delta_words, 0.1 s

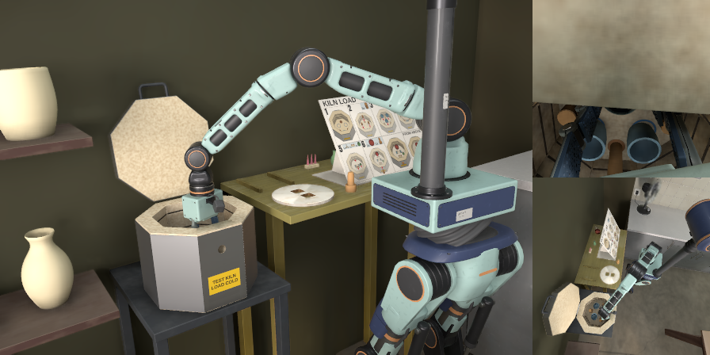R -184 546 1141, 0 100 0, -61 0 -79, 63. Base. Camera 1370, -1 28 96, 100 5 0

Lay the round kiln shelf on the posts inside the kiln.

R up 3 B500500500
